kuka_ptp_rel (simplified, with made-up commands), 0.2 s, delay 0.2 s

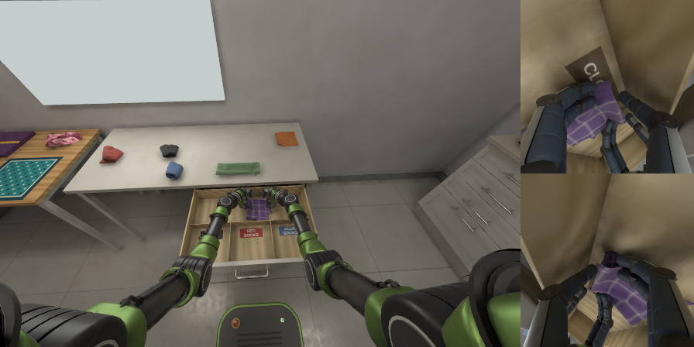R joints -5 19 54 77 -28 103, 690 -66 703, 34 36 -87, -78 -40 -48, 27, tips 0 -23 145, 12 21 147, -12 21 146. L joints -9 20 53 77 -24 104, 691 33 704, 35 -36 -87, 78 -39 48, 31, tips 0 25 145, 12 -23 147, -12 -23 147. Torso joints 597. Base. Head -3 49. Camera 113 -4 1600, 66 -3 -75, -5 -100 0

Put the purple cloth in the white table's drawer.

R: PTP_REL {A1 0.51, A2 -0.05, A3 1.54, A4 -5.35, A5 -3.13, A6 6.53}
R: GRIP(10.0)
R: SET_thumb({thumb_x 0.0, thumb_y 4.5, thumb_z 0.0})
R: SET_index({index_x 0.0, index_y -5.0, index_z 0.0})
R: SET_middle({middle_x 0.0, middle_y -4.2, middle_z 0.0})
L: PTP_REL {A1 -0.10, A2 0.25, A3 1.49, A4 -9.44, A5 -1.98, A6 11.74}
L: GRIP(75.5)
